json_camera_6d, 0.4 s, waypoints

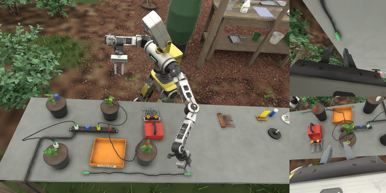R -180 -167 1331, -2 98 18, -98 2 -20, 36. L 284 468 1236, 43 77 48, 48 -64 60, 36. Base. Camera 1295, 9 -64 -76
{"right": {"position": [-0.180, -0.167, 1.331], "rotation": [0.200, 0.180, -0.963, -0.980, 0.015, -0.200], "gripper": 0.036}, "left": {"position": [0.284, 0.468, 1.236], "rotation": [-0.770, 0.028, 0.638, 0.477, -0.640, 0.603], "gripper": 0.036}, "base": [0.000, 0.000, 0.000]}

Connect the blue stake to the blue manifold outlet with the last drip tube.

{"right": {"position": [-0.180, -0.167, 1.331], "rotation": [0.200, 0.180, -0.963, -0.980, 0.016, -0.200], "gripper": 0.036}, "left": {"position": [0.295, 0.482, 1.240], "rotation": [-0.733, 0.040, 0.679, 0.512, -0.626, 0.588], "gripper": 0.036}, "base": [0.000, 0.000, 0.000]}
